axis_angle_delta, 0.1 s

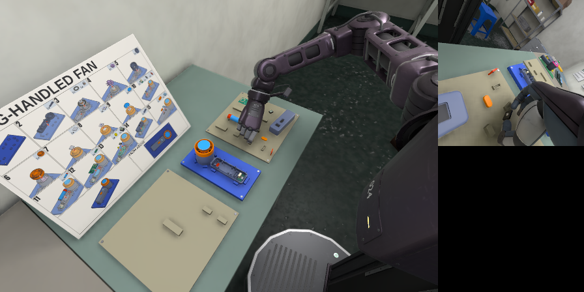R 394 -218 6, 13 2 -99, -14 99 1, 12, tips 15 22 91, 14 57 92, 5 37 62, -8 34 55, -18 33 50. Base. Camera 278 238 561, 27 -55 -79, -91 -42 -2

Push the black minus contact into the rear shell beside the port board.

position: 0.0 0.0 0.0; gripper: 0.7; thumb: 0.0 0.5 0.0; index: 0.1 -0.5 0.0; middle: 0.0 0.0 -0.1; ring: 0.0 0.0 -0.1; little: 0.0 0.0 0.0
base: 0.0 0.0 0.0
